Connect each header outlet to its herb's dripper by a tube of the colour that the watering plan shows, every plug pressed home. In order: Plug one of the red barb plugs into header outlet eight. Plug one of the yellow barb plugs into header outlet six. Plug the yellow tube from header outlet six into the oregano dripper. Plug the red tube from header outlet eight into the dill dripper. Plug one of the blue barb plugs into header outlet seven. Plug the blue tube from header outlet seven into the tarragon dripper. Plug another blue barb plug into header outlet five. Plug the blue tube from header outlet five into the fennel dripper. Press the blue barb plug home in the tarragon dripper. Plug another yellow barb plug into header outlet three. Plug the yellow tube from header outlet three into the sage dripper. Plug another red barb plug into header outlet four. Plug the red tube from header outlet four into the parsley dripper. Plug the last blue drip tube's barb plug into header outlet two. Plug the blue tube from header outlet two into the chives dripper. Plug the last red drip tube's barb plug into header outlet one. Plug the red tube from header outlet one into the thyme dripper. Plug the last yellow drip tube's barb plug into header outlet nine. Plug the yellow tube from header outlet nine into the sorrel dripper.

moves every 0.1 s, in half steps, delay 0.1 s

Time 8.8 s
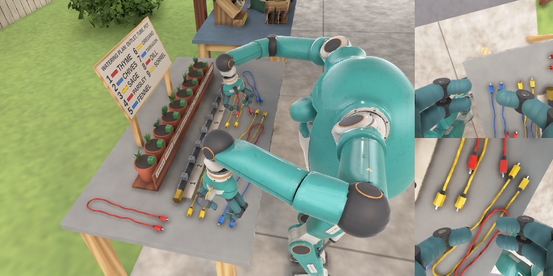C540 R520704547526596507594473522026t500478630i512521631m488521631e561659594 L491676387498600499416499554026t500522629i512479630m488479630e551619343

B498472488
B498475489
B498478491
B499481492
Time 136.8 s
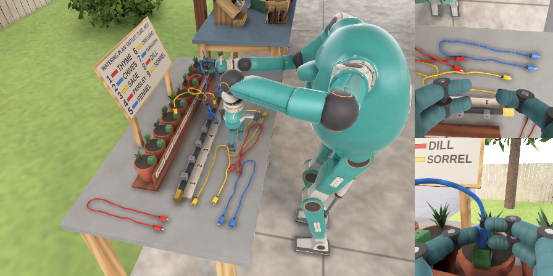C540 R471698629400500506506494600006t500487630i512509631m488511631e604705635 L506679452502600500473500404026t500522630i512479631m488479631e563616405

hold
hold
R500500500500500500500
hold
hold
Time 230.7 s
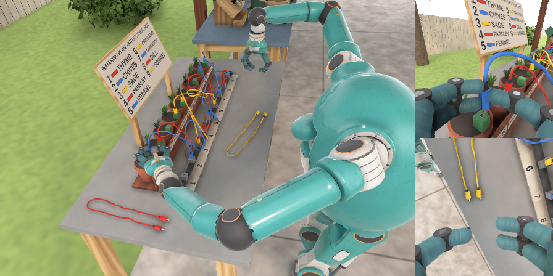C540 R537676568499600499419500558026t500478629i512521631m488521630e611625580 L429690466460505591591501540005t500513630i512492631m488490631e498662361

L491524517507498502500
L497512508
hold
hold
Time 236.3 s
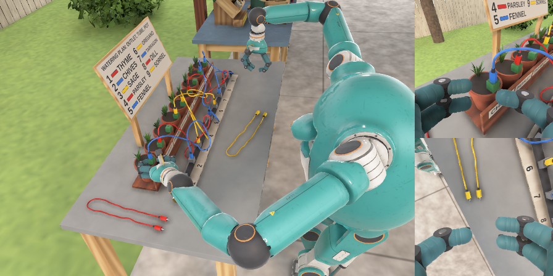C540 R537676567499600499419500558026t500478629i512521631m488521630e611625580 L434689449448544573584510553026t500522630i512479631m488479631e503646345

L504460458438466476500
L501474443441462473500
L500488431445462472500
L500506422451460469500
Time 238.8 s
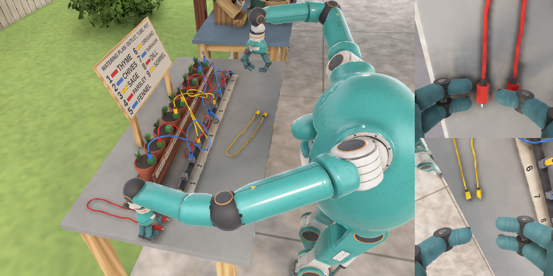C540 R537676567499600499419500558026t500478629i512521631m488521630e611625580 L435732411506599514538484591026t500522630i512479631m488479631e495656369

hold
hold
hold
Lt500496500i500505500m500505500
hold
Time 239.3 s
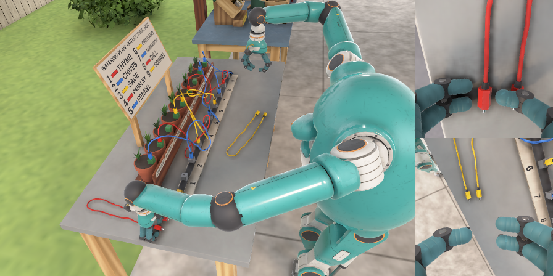C540 R537676568499600499419500558026t500478629i512521631m488521630e611625580 L435733411506599515538484591025t500522629i512479631m488479630e495657369

Lt500496500i500505500m500505500
Lt500497500i500505500m500505500
Lt500497500i500505500m500505500
Lt500497500i500505500m500505500
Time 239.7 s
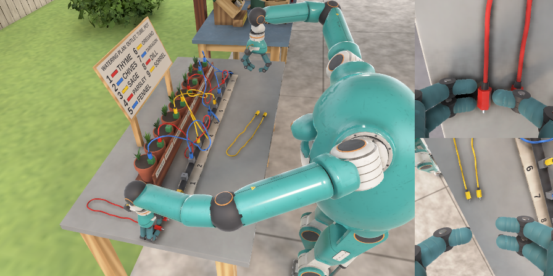C540 R537676568499600499419500558026t500478629i512521631m488521630e611625580 L435733411506599515538484591015t500517629i512486631m488485630e495657369

Lt500496500i500505500m500505500
Lt500499500i500505500m500505500
Li500501500m500501500
Lt500493496i500505497m500505497
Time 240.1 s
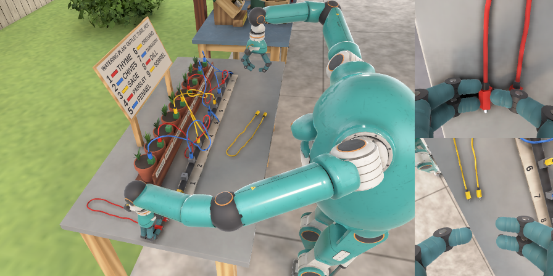C540 R537676567499600499419500558026t500478629i512521631m488521630e611625580 L435733411506599515538484591009t500516630i512490631m488489631e495657369

Lt500486491i500510493m500510493
Lt500482488i500513491m500514491
Lt500482488i500514492m500515491
Lt500482488
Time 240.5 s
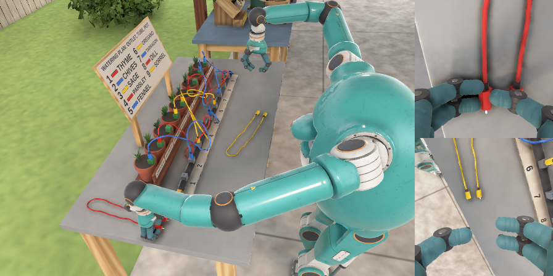C540 R537676568499600499419500558026t500478629i512521631m488521630e611625580 L435733411506599515538484591006t500514629i512492629m488490630e495657369

Lm500515492
L500502500t500481487i500514491
Lm500516492
hold
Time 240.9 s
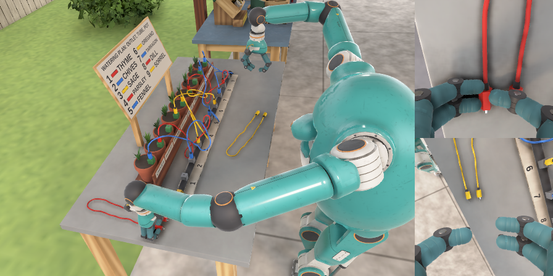C540 R537676568499600499419500558026t500478629i512521631m488521630e611625580 L435733411506599514538484591006t500514629i512492630m488490630e495657369

L500492500499500501500
L503474500496500504500
L506448503488496511500
L513428507480490519500
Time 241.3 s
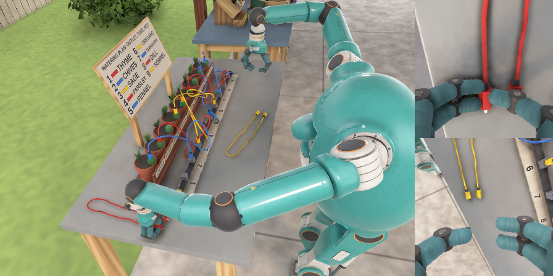C540 R537676567499600499419500558026t500478629i512521631m488521630e611625580 L435729411504599512538488592006t500514630i512492630m488490630e495652366

L522416509471486530500
L532412513462480542500e503418486
L545416518459478550500
L562426524459476556500
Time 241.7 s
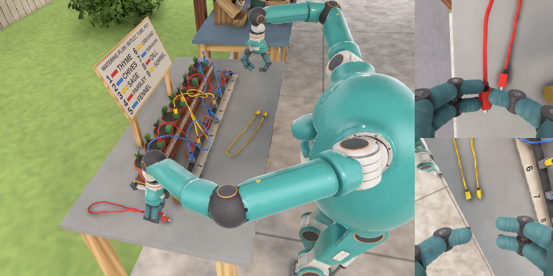C540 R537676567499600499419500558026t500478629i512521631m488521630e611625580 L440711413478597487525519595006t500514630i512492630m488490630e496636362

L577440532463476560500
L591452540469478563500
L594468552476480565500e483482610
L583484567484484565500e489480648
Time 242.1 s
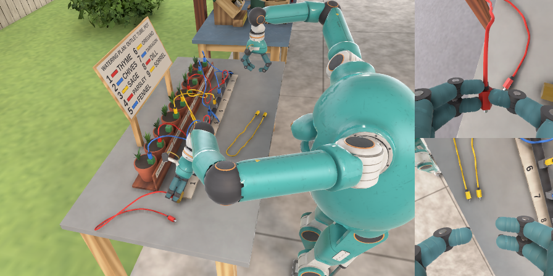C540 R537676567499600499419500558026t500478629i512521631m488521630e611625580 L456698420442571459494547588006t500514630i512492630m488490630e493630378

L563498584493488565500e504488676
L540514600501494562500e522506686
L519522609511498561500e544516679
L502526612517502558500e561524666
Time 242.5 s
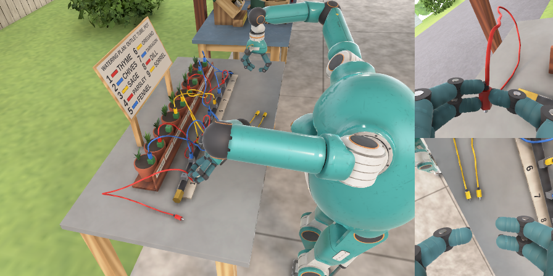C540 R537676568499600499419500558026t500478629i512521631m488521630e611625580 L467698439419535453467539586006t500514630i512492630m488490630e497630416

L486530599521508554500e567532637
L474538577523512547500e557550598
L468542550520512536500e537560553
L464548520516510523500
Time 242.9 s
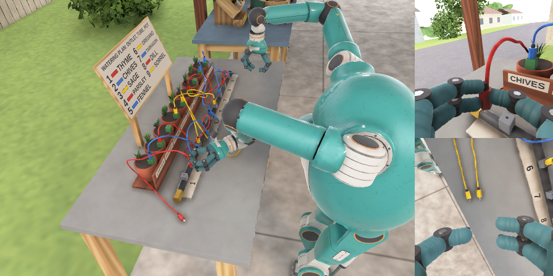C540 R537676568499600499419500558026t500478629i512521631m488521630e611625580 L463703458408507461462511592006t500514630i512492630m488490630e509640438

L469546502511506514500
L479534495507504507500
L489520497
hold
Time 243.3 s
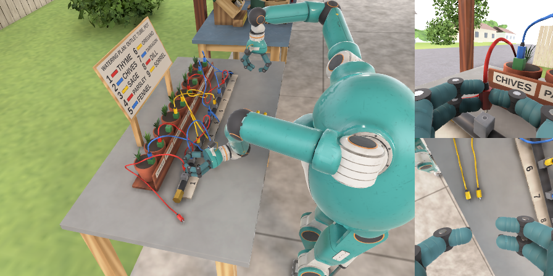C540 R537676567499600499419500558026t500478629i512521631m488521630e611625580 L457711460406500465465500594006t500514630i512492630m488490630e510649439

L500504497500500500500
hold
hold
hold
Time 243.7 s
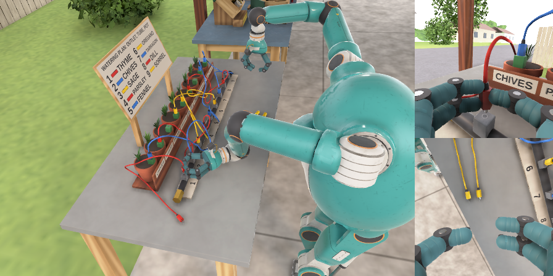C540 R537676568499600499419500558026t500478629i512521631m488521630e611625580 L457712459406500465465500594006t500514630i512492630m488490630e510649438

L497502500494500497500
L494506500490500496500
L497512500
L500516500
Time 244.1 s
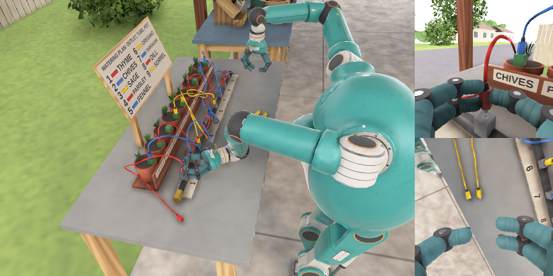C540 R537676568499600499419500558026t500478629i512521631m488521630e611625580 L456713459406500465465505594006t500514630i512492630m488490630e510650439

L500520500499500499500
L500522500
L500526500
L501532499
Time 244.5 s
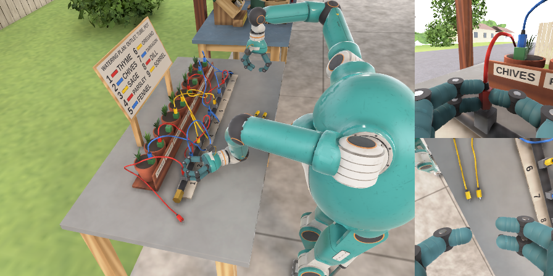C540 R537676567499600499419500558026t500478629i512521631m488521630e611625580 L456716459406500465465505594006t500514630i512492630m488490630e511654439

L501528499
L501526499
L501516499
L501508499
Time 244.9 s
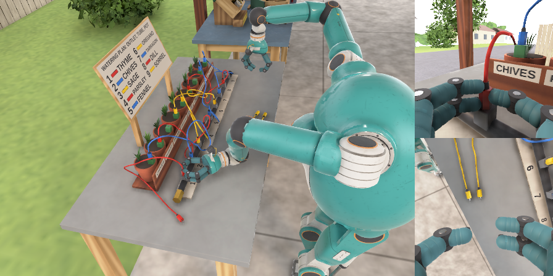C540 R538676567499600499419500558026t500478629i512521631m488521630e611625580 L456717459406499465465505594006t500514630i512492630m488490630e511654439

L501506499
hold
hold
hold
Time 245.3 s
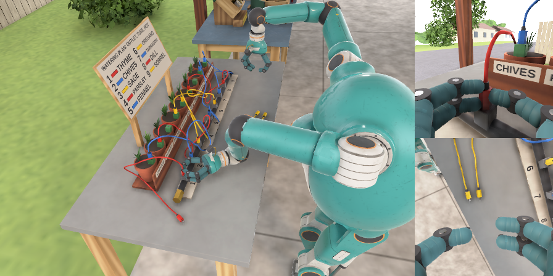C540 R537676568499600499419500558026t500478629i512521631m488521630e611625580 L456717459406500465465506594006t500514630i512492630m488490630e511654439

L500500500
hold
hold
hold
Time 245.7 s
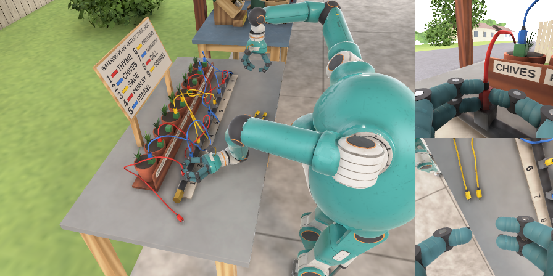C540 R537676567499600499419500558026t500478629i512521631m488521630e611625580 L456717459406501465465506594006t500514630i512492630m488490631e511653439

Lt500483488i500513492m500515492
Lt500492496i500506497m500506497
Lt500501500i500499500m500499500
Lt500502500i500498500m500498500
Lt500503500i500497500m500497500
Lt500504500i500496500m500496500
Lt500510501i500488500m500489500
